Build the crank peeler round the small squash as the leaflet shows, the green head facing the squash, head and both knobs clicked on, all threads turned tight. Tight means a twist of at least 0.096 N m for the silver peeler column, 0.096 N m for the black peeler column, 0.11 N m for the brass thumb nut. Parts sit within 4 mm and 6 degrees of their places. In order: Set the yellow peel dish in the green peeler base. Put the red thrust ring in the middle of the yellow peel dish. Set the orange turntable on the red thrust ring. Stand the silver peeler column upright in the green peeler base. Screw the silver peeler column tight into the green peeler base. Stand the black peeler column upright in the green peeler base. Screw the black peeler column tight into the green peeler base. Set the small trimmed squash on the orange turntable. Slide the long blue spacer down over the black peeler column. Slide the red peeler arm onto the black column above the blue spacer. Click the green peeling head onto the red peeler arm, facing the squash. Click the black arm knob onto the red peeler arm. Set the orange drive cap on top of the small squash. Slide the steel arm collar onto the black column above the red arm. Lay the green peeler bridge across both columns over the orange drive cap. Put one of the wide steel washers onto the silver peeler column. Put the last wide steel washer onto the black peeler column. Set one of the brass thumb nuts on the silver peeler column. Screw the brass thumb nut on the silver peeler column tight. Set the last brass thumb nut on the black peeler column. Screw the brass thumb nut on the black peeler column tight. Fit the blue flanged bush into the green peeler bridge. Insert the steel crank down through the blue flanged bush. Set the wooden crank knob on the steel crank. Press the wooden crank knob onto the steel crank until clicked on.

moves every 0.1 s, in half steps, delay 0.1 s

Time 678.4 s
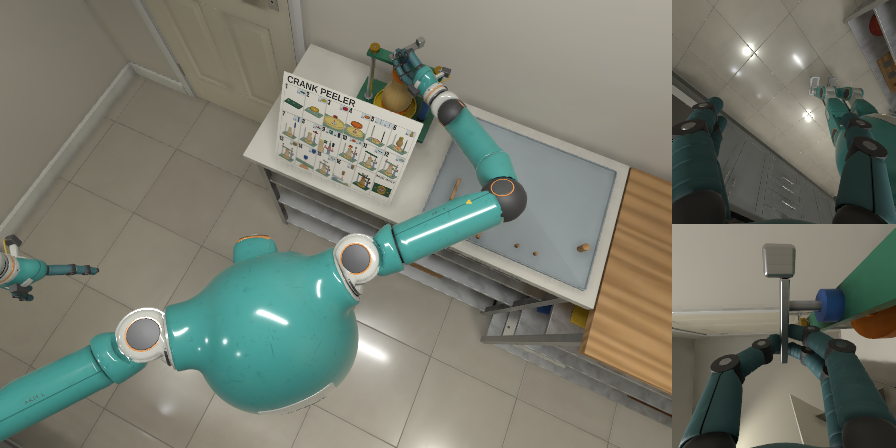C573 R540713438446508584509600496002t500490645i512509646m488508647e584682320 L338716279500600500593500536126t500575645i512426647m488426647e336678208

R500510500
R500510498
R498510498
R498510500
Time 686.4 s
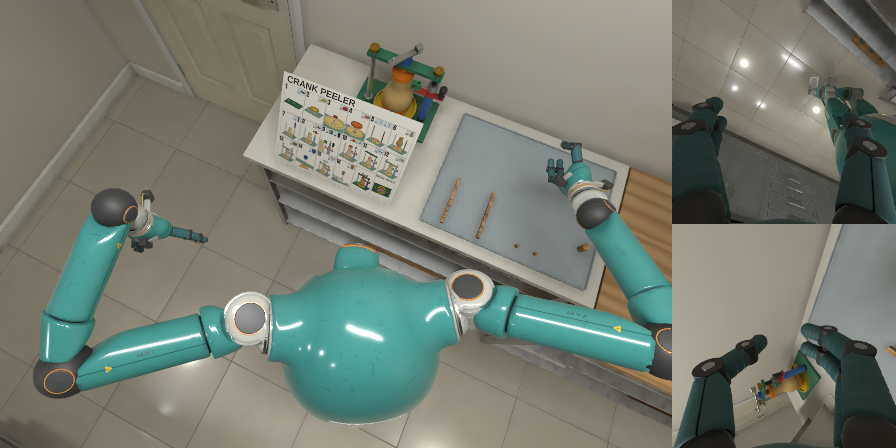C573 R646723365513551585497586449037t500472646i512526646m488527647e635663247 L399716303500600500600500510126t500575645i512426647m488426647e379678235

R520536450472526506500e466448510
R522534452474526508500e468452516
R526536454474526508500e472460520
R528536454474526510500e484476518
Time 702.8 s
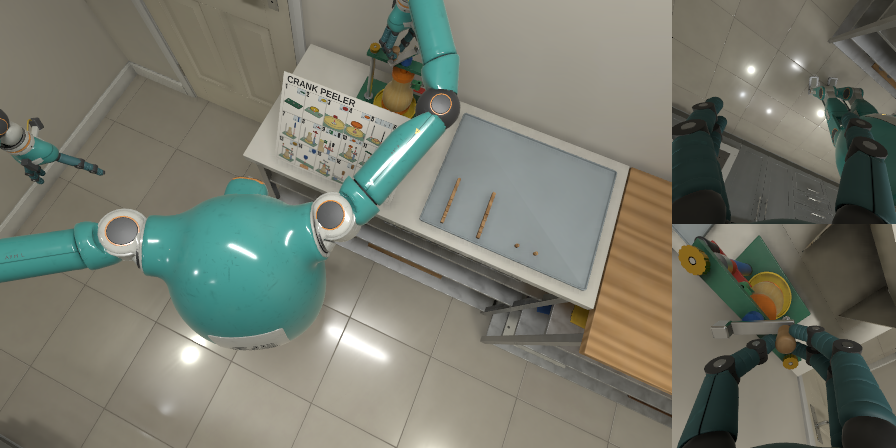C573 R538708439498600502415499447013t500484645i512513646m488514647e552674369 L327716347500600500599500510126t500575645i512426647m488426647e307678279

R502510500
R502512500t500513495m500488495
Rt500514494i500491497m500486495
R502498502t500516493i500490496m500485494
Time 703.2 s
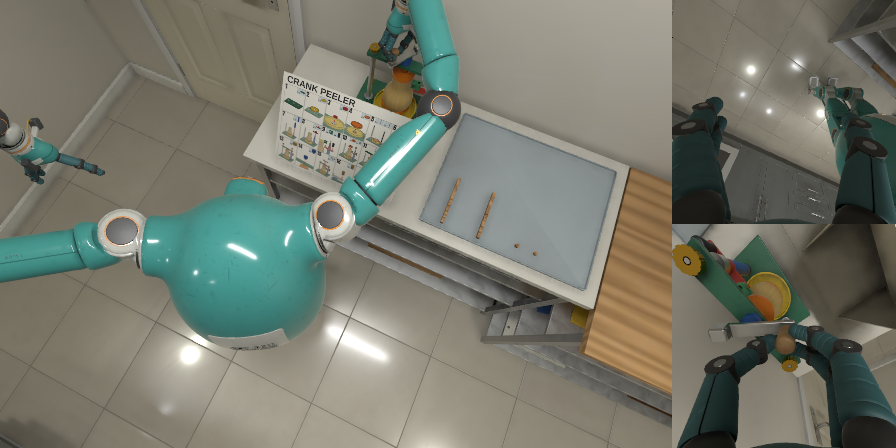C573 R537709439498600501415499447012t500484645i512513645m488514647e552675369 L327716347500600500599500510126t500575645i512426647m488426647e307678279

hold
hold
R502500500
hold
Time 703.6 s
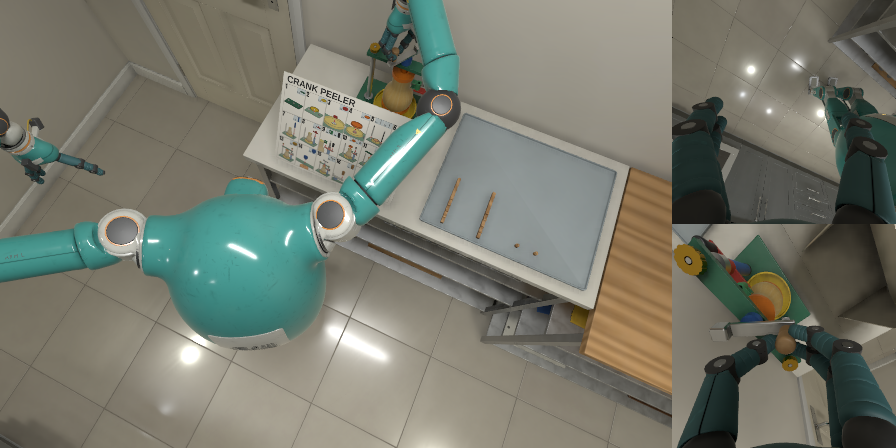C573 R538709439498600501415499447012t500484645i512513645m488514647e552675369 L327716347500600500599500510126t500575645i512426647m488426647e307678279

hold
R502502502t500511496i500494498m500489496
hold
R500504504t500513495i500492498m500488496
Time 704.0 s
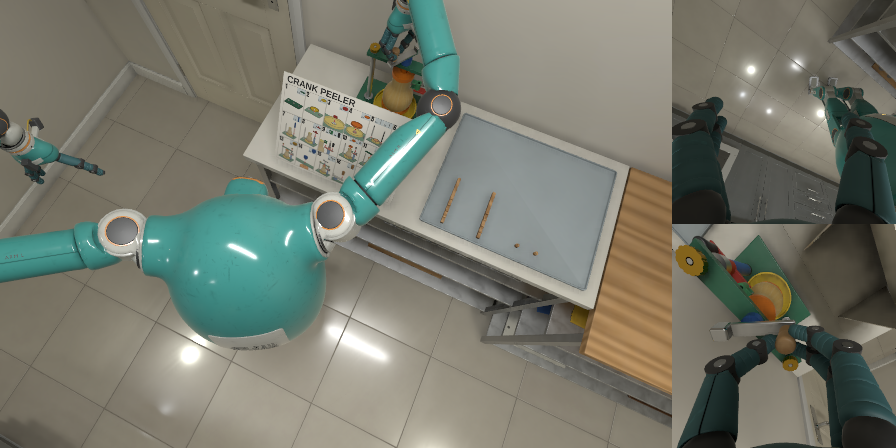C573 R538708439498600502415499447012t500484645i512513645m488514647e552674369 L327716347500600500599500510126t500575645i512426647m488426647e307678279

R498504502t500515494i500491497m500487495
Rt500516493i500490496m500486494
R502502498
R502502498
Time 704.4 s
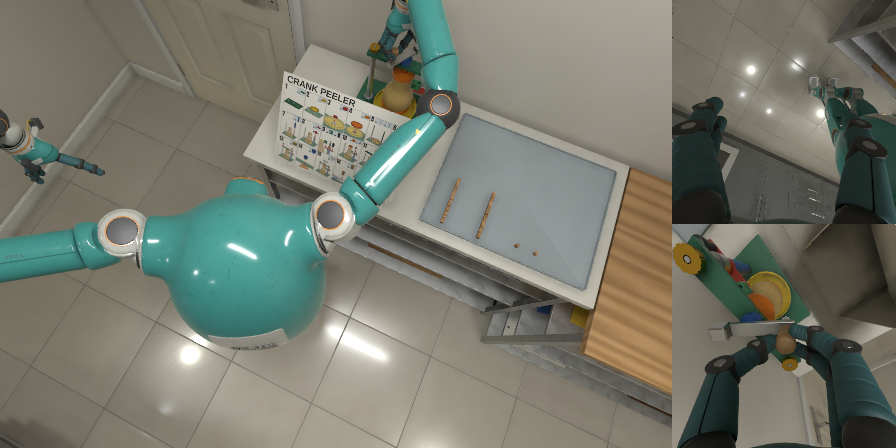C573 R537709439498600501415499447012t500485645i512513645m488514647e552675369 L327716347500600500599500510126t500575645i512426647m488426647e307678279

R502504498
R502504498
R504502500
R504502500
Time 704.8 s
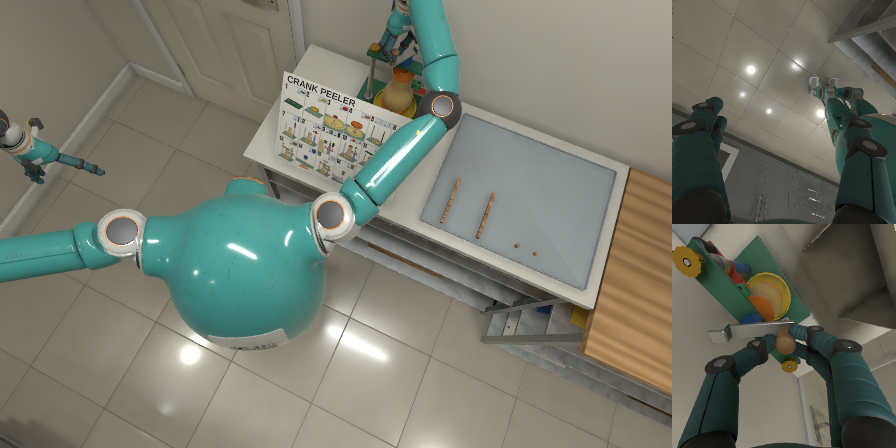C573 R538709439498600502415499447012t500485645i512513645m488514646e553675368 L327716347500600500599500510126t500575645i512426647m488426647e307678279

R504504502
hold
R504504504
hold
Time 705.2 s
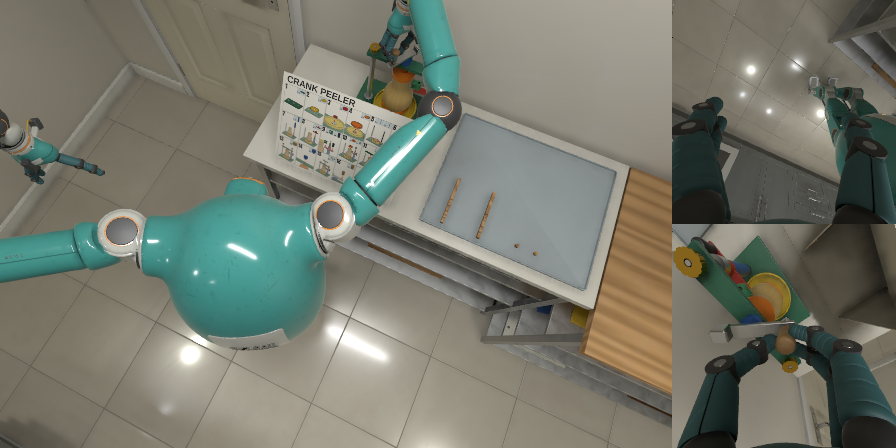C573 R538709439498600501415499447012t500485645i512513645m488514646e553675368 L327716347500600500599500510126t500575645i512426647m488426647e307678279

R504504504
R502504506
hold
R502504504
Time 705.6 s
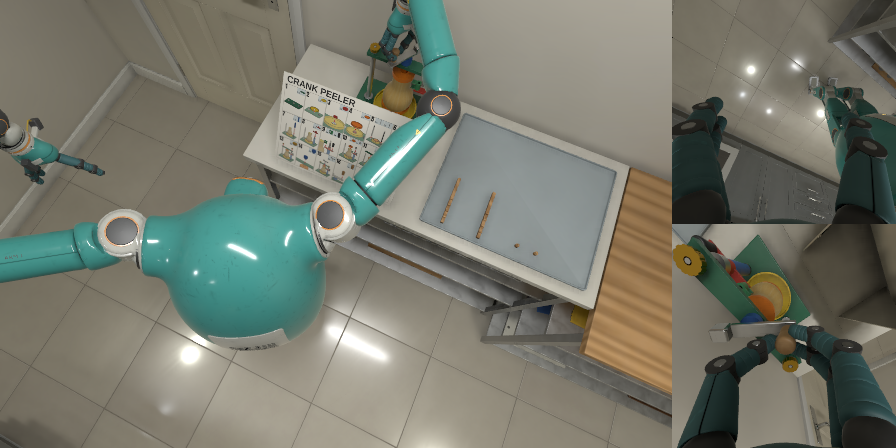C573 R538709439497600501415499447012t500485645i512513645m488514646e552675369 L327716347500600500599500510126t500575645i512426647m488426647e307678279

R500504502
hold
R504502500
hold
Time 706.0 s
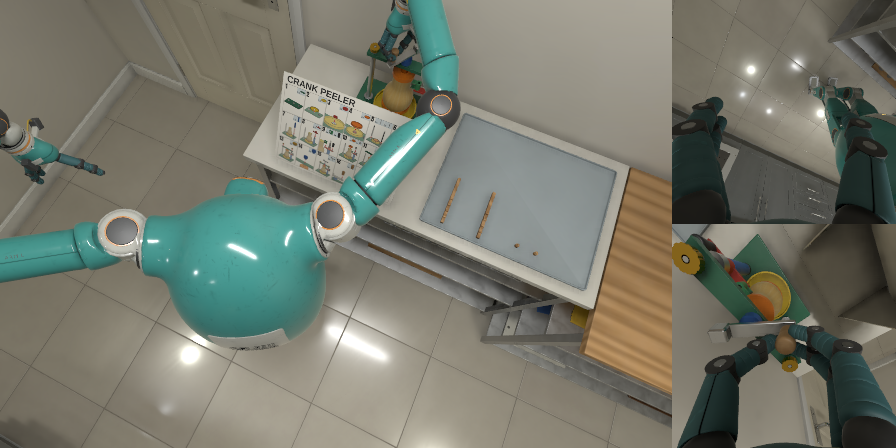C573 R537709439498600501415499447012t500485645i512513645m488514646e552675369 L327716347500600500599500510126t500575645i512426647m488426647e307678279

R504502500
hold
hold
R504504498500492500500
R508504494500482500500
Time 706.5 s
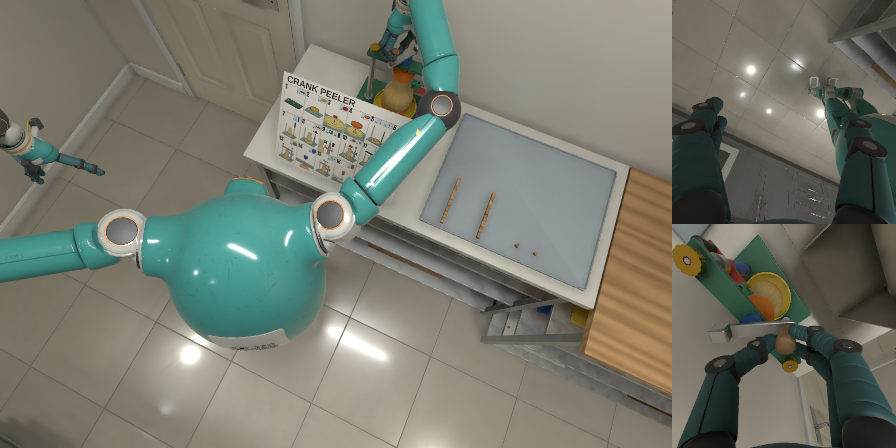C573 R538709439498600501415499447012t500485645i512513645m488514646e552675369 L327716347500600500599500510126t500575645i512426647m488426647e307678279

R510502492500472498500
R512502490500466498500
R512504488502462500500
R514504488502460500500
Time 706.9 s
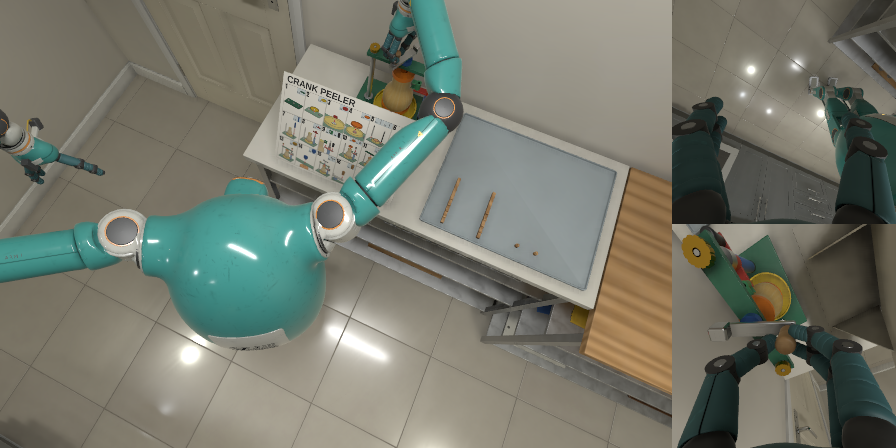C573 R539709437498600501427499432012t500485645i512513645m488514646e554675367 L327716347500600500599500510126t500575645i512426647m488426647e307678279

R516502490500460500500
R516502492500462498500
R516502494500462498500
R514502494500460500500
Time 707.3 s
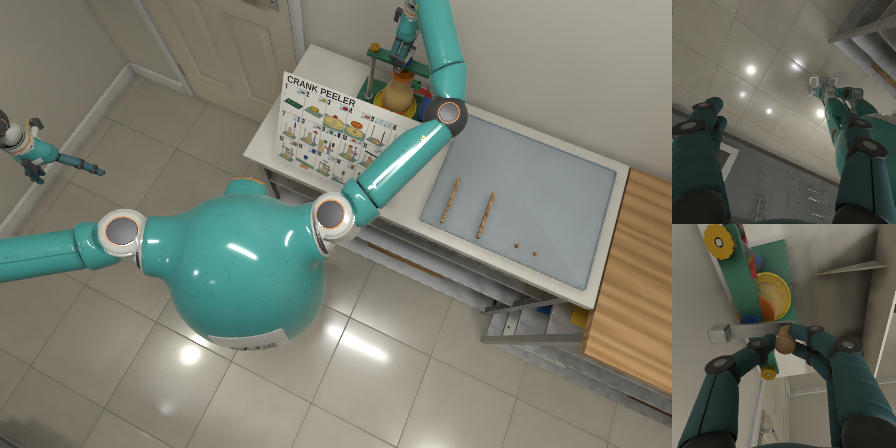C573 R542709435497600500449499414012t500485645i512513645m488514646e556676365 L327716347500600500599500510126t500575645i512426647m488426647e307678279

R516502496500460500500
R516502496502462500500
R516502498502462500500
R516502498500462500500
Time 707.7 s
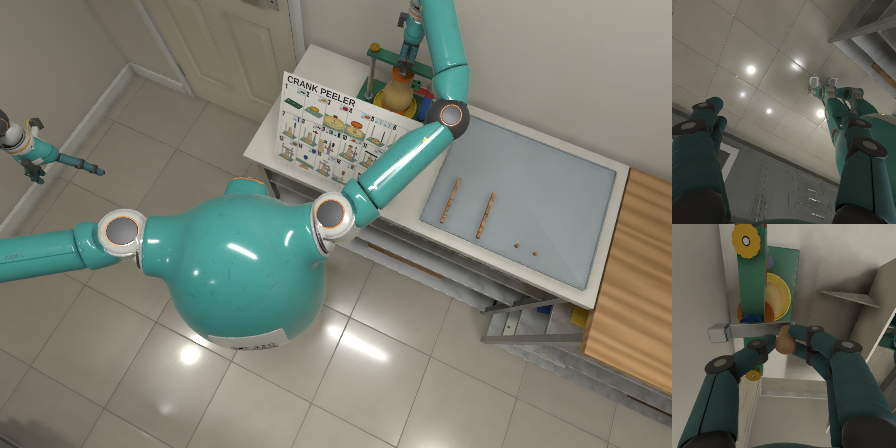C573 R545709433497600500476499403012t500485645i512513645m488514646e557676364 L327716347500600500599500510126t500575645i512426647m488426647e307678279

R516502500500462500500
R516502500500462500500
R518502502502462500500
R516500504502462500500
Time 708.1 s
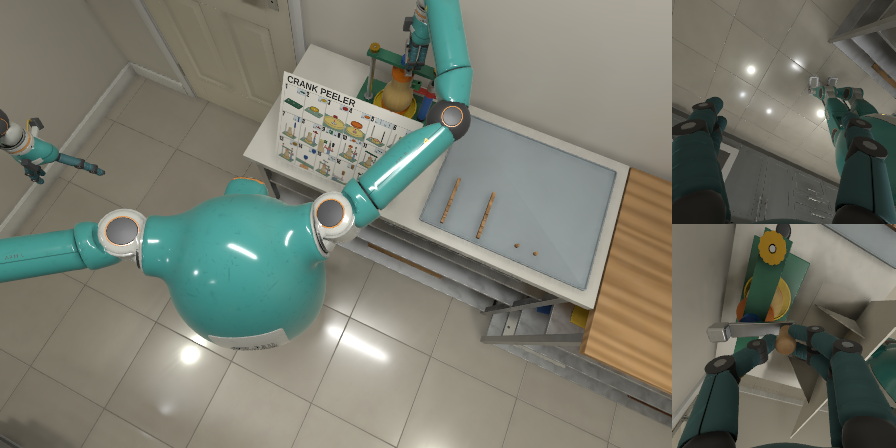C573 R549710433497600498509499400012t500485645i512513645m488514646e558677364 L327716347500600500599500510126t500575645i512426647m488426647e307678279

R516500504500462498500i500492498m500488496
R514502506500462498500t500514494i500494498m500489497
R514502506500462500500t500512495i500494498m500490497
R516502508502462500500t500512495i500493498m500489497
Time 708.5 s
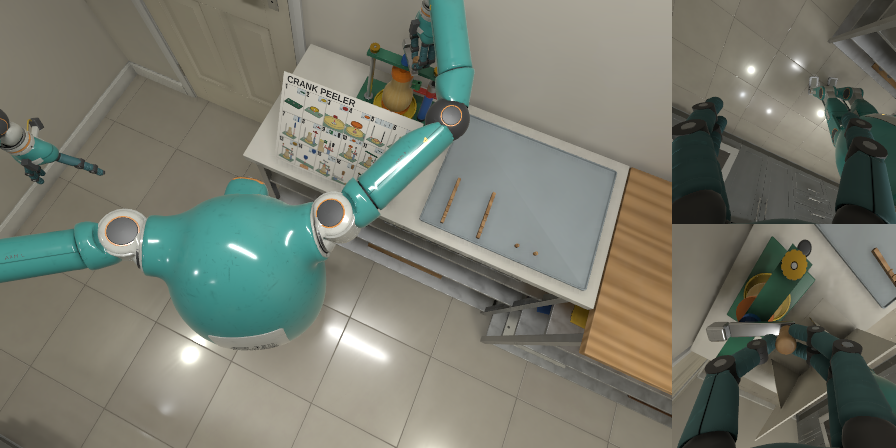C573 R552709433498600498534499406012t500485645i512513646m488515647e557677365 L327716347500600500599500510126t500575645i512426647m488426647e307678279

R516502508502460500500t500514494i500491497m500487496
R514502510500460500500t500515493i500490497m500486495
R512502512500462500500t500516493m500485495
R512500512500462500500i500490496
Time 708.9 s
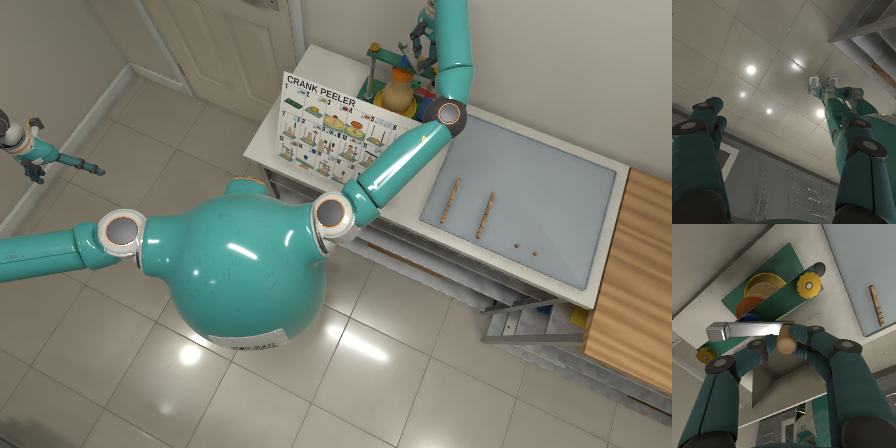C573 R556710435498600498560499420012t500485645i512513646m488515647e556677366 L327716347500600500599500510126t500575645i512426647m488426647e307678279

R510500512502462500500
R510502512502462500500
R510500514500464500500t500511496i500494498m500489496
R508500514500466500500
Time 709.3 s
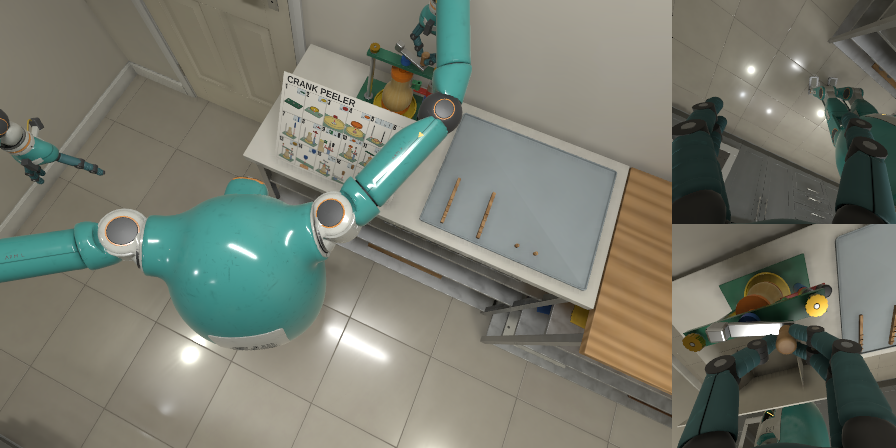C573 R558710437499600498580499440012t500485645i512513646m488515647e553677369 L327716347500600500599500510126t500575645i512426647m488426647e307678279

R506500510502472498500
R504500508502478498500
R504500506500486500500
R502500504500490500500
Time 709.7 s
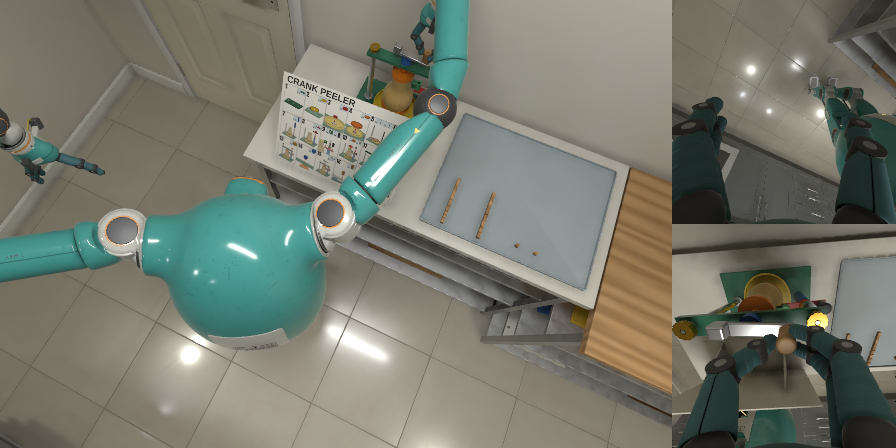C573 R559710440500600498591499459012t500485645i512514646m488515647e551677371 L327716347500600500599500510126t500575645i512426647m488426647e307678279

hold
hold
hold
hold
